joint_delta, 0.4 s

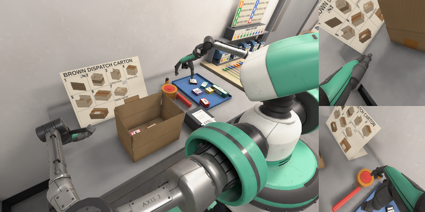R joints 104 51 -84 93 87 -68 19, 592 -168 192, -13 2 -99, 89 44 -11, 82, tips 15 -2 124, 24 95 126, 7 95 126, -10 40 66, -21 39 60. L joints 27 94 -24 93 102 -60 -24, 461 499 83, -21 10 -97, -90 37 23, 30, tips 55 -104 74, 27 -144 97, 5 -153 102, -17 -145 97, -39 -123 85. Torso joints 193. Base. Camera -10 469 692, 59 -46 -66, -56 -82 7

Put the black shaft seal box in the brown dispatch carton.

R486553445441369558715499t500500500i500500500m500500500r500500500l501500499 L500499501499499498500500t500500501i500501501r500500500l500500500 B500500500
